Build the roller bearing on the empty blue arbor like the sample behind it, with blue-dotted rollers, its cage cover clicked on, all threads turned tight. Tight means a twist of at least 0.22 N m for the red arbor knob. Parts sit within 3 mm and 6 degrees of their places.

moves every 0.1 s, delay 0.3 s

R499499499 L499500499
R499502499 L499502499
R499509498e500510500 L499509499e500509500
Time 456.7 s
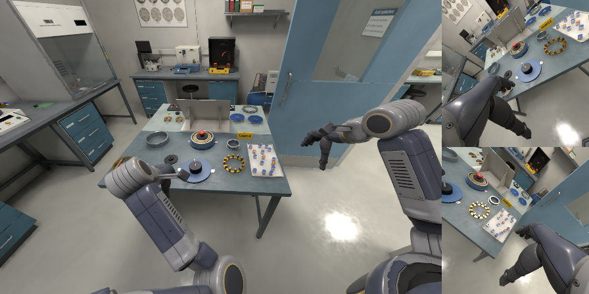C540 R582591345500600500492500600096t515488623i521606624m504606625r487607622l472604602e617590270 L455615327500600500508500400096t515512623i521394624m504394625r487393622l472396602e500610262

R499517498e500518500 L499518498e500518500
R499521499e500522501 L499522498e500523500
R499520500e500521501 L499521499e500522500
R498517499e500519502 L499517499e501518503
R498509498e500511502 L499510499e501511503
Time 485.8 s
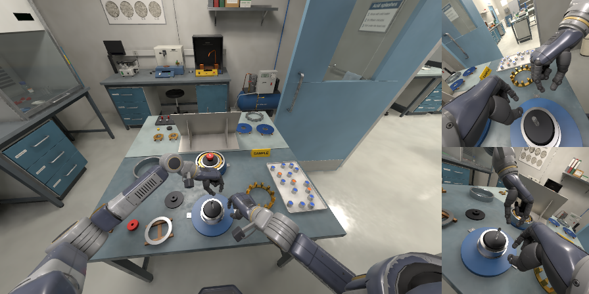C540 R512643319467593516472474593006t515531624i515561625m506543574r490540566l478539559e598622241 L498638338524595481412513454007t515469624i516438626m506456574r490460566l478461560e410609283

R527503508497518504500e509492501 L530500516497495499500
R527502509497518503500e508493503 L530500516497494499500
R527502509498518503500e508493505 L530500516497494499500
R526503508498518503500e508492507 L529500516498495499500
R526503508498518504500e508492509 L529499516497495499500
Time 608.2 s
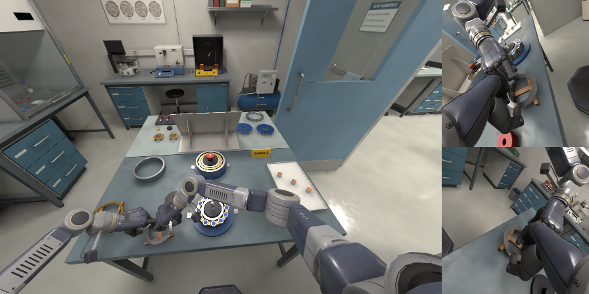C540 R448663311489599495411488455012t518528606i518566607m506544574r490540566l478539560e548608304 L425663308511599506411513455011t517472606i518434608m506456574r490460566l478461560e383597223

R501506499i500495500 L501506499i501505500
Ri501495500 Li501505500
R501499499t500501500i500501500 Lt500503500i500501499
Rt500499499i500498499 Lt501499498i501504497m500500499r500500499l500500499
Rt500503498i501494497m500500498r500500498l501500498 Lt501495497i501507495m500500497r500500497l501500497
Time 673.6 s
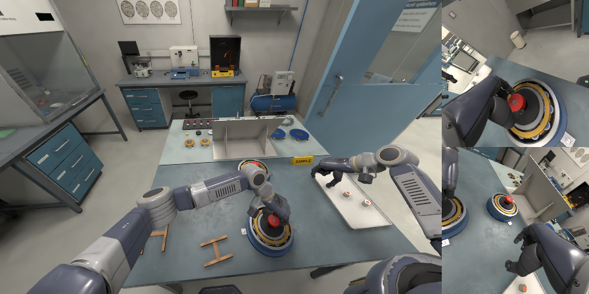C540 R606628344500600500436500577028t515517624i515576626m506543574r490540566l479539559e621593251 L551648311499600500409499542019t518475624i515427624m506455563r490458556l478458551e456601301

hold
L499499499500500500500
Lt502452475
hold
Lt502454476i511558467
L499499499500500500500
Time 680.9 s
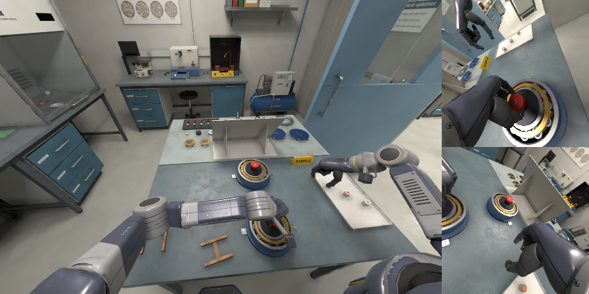C540 R606627345500600500436500577028t515517624i515576626m506543574r490540566l479539559e621593252 L552647311499600499413499451020t516475624i515426624m506455562r490457556l478458551e451607298

L502498501500528499500
L502498501500528499500
L502498500500529499500
L502498499500524498500
L503498499500517498500t499452474
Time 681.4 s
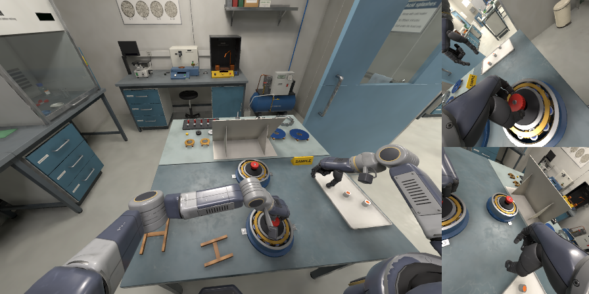C540 R606628344500600500436500577028t515517624i515576626m506543574r490540566l479539559e621593252 L551648311499600500401499487020t517475624i514426624m506455562r490457556l478458551e449603300

L502498499500512499500
L502498499500510499500
L503498500500510499500
L503498499501510499500
L502498499501510499500t496452474i511556468e507494503
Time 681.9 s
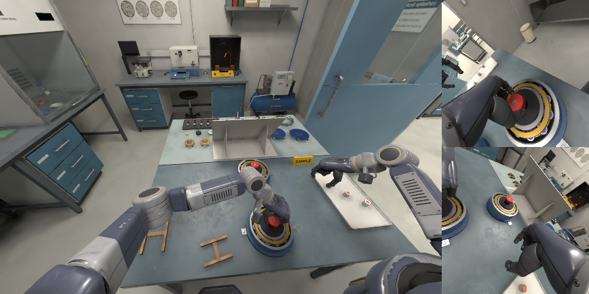C540 R606628344500600500436500577028t515517624i515576626m506543574r490540566l479539559e621593251 L551648311499600499403499525019t522475623i514426624m506455562r490457556l478458551e453601301

L502498499500511499500
L503498500500511499500t495453474
L503498499500511499500
L503498499500510499500t493453474i510556468
L500500499500496500500
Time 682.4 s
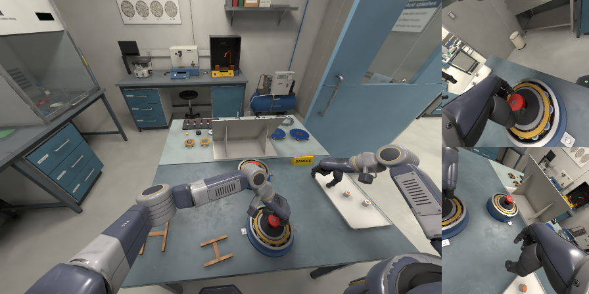C540 R606627344500600500436500577028t515517624i515576626m506543574r490540566l479539559e621593251 L551647311499600500408499540018t522474623i514427624m506455562r490457556l478458551e456599302

hold
hold
hold
Lt495454475i509557467
L501499500501504500500
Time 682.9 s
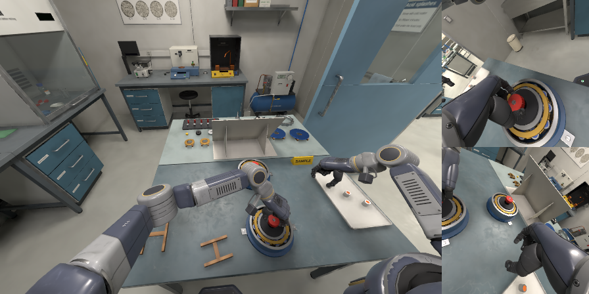C540 R606627344500600500436500577028t515517624i515576626m506543574r490540566l479539559e621593252 L551648311499600499409499542018t519474623i515426624m506455562r490457556l478458551e456599302

L501499500501509500500
L502499500500512499500
L502499500500513499500
L502499500501513499500
L502499500501513500500
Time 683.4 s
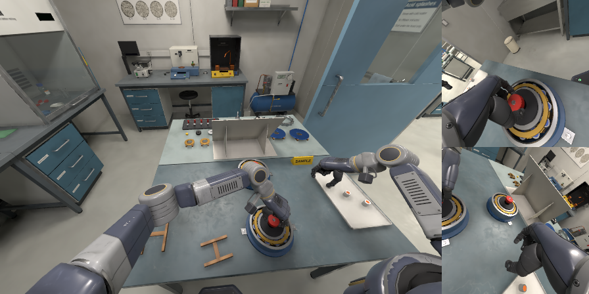C540 R606627344500600500436500577028t515517624i515576626m506543574r490540566l479539559e621593252 L551648311499600499414499550018t519474623i515426624m506455562r490457556l478458551e458598302

L500500499500499500500
hold
hold
Lt495455475
hold
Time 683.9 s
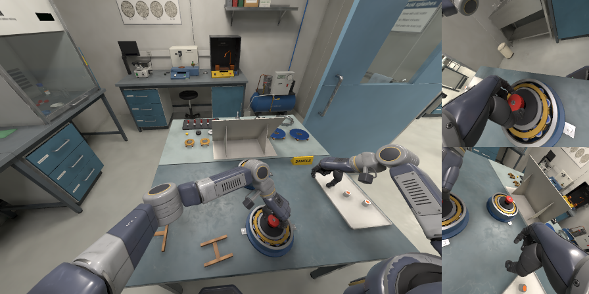C540 R606627344500600500436500577028t515517624i515576626m506543574r490540566l479539559e620593252 L550648311499600499417499555018t518473623i515425624m506455562r490457556l478458551e460598302

Lt497462482i507550477
L501499500t497484496i503521496
Lt500501500i500499500
L500499500t500501500i500497500
Lt499501499i500496499
Lt498502499i500496500
Lt497516500i500488501m500501505r500501502l500500502
L500499498500500500500t496520500i500488501m500501506r500502506l500501503
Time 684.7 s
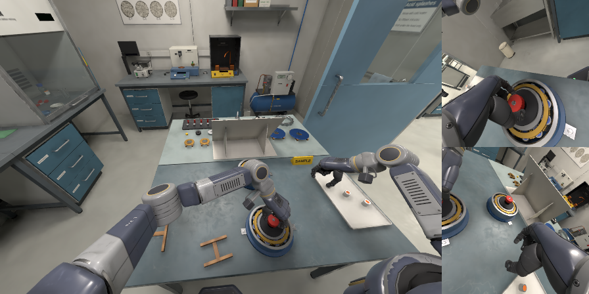C540 R606628344500600500436500577028t515517624i515576626m506543574r490540566l479539559e620593251 L550647311499600499417499556022t520476624i515424624m506455562r490457556l478458551e459598302

Lt497514501i500492501m500500507r500502504l500501504
L499499499t498504500i500500501m500500506r500502506l501502506
Li500504500m500500505r500501505
Lt500498500m500501504r500501505
Li500502500r500500502
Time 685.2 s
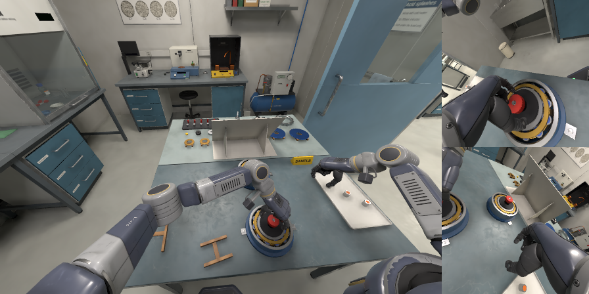C540 R605628344500600500436500577028t515517624i515576626m506543574r490540566l479539559e620592251 L550647311499600499417499556046t516494624i515411625m507456569r490459560l478459555e460598302

Lr500500501l500500501
hold
hold
L498499498
hold
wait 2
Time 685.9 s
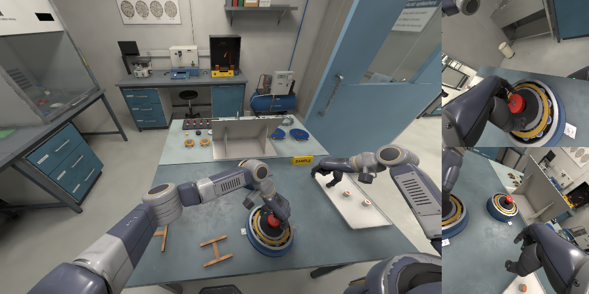C540 R605628344500600500436500577028t515517624i515576626m506543574r490540566l479539559e620592251 L550647311499600499417499556041t515492624i515415626m506457574r490460566l479461559e459598302

L498488499
L494477499500498500500
L479475499500494500500
L463479499500489500500e458503502
L452486498500486500500e447507497
L447492498500485500500e446511490
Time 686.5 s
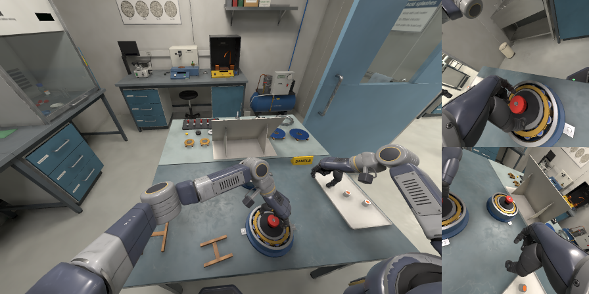C540 R605628344500600500436500577028t515517624i515576626m506543574r490540566l479539559e620593251 L548641311499600499416499554041t515492624i515415626m506457574r490460566l479461559e454597303

L447495498500485500500e448513483
L448495499500485500500e451512479
L448495499500485500500e454511475
L447495498500485501500e457511471
L447495498500485501500e460509467
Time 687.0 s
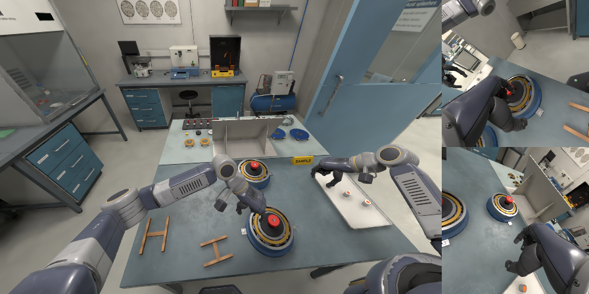C540 R606627344500600500436500577028t515517624i515576626m506543574r490540566l479539559e621593251 L522635311500600500405500530041t515492624i515415626m506457574r490460566l479461559e425603296

L447495499500485500500e463508464
L447495499500485500500e466507461
L447495499500485501500
L447495499500485501500
L447495499499485500500
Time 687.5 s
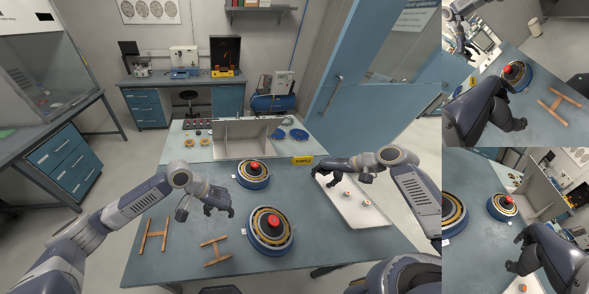C540 R606627344500600500436500577028t515517624i515576626m506543574r490540566l479539559e621593251 L494633310500600500400500501041t515492624i515415626m506457574r490460566l479461559e403609276

L447495499499485500500
L447495499500485501500e485500459
L447495499500485501500e488498461
L448495499500485501500e492499463
L449496499500485500500e495499467
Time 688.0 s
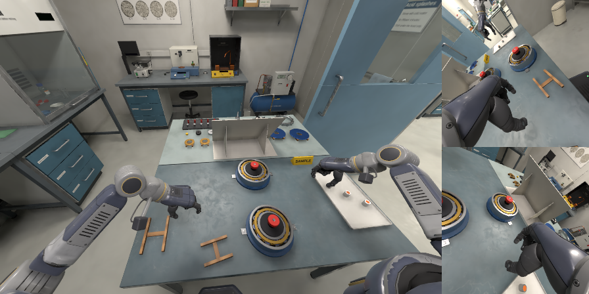C540 R606627344500600500436500577028t515517624i515576626m506543574r490540566l479539559e621593251 L468630310500600500403500475041t515492624i515415626m506457574r490460566l479461559e394612256

L452496499500487500500
L462496499500490500500
L474497500500492501500
L487499499
hold
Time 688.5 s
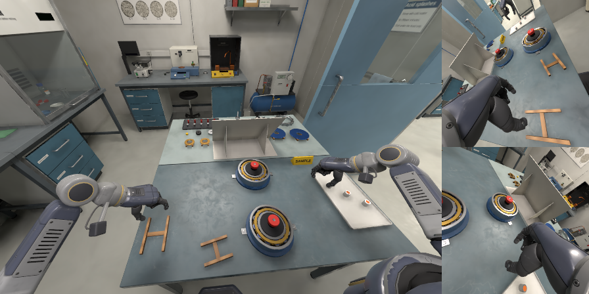C540 R606627345500600500436500577028t515517624i515576626m506543574r490540566l479539559e621592252 L440628310500600500414500449041t515492624i515415626m506457574r490460566l479461559e390611237

L500500499500500500500
hold
hold
hold
hold
L500500500
